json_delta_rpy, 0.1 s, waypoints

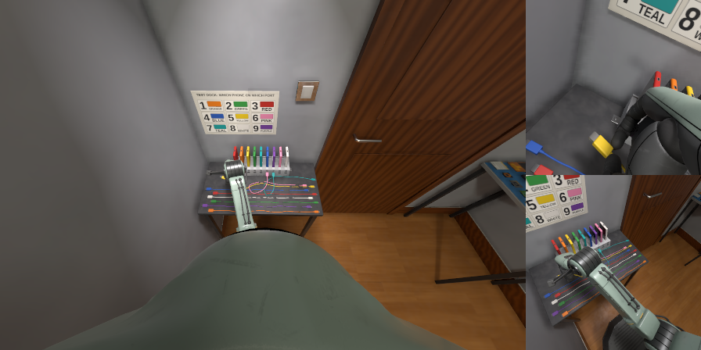R 611 195 882, -6 24 -97, 100 2 -6, 2, tips 22 41 129, 24 69 130, 8 54 77, -14 51 69. Base. Camera 102 2 1644, 58 1 -82, 2 -100 0

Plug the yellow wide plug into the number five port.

{"arm": {"position": {"x": -0.2, "y": -32.2, "z": 2.3}, "rotation": {"roll": -0.6, "pitch": 0.2, "yaw": -12.7}, "grip": 0.00, "thumb": {"thumb_x": 1.0, "thumb_y": 7.5, "thumb_z": -3.0}, "index": {"index_x": 1.1, "index_y": -6.5, "index_z": -3.1}, "middle": {"middle_x": 0.0, "middle_y": 0.4, "middle_z": -0.6}, "ring": {"ring_x": 0.0, "ring_y": 0.4, "ring_z": -0.7}}, "base": {"forward": 0.9, "left": 0.0, "turn_left": 0.0}}
